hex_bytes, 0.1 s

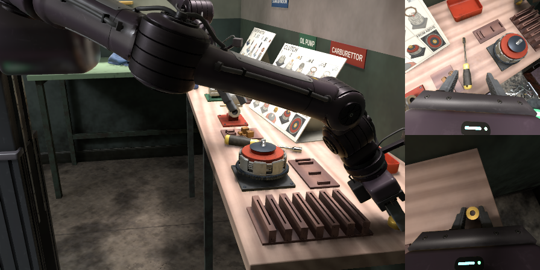R 368 398 588, 57 82 -3, -4 0 -100, 29. L 95 284 988, 48 84 -25, -47 0 -88, 66. Base. Camera 388, 0 36 93, 100 1 0

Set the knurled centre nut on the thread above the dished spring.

8237D677B800800800FFD800800800800800800660800800800
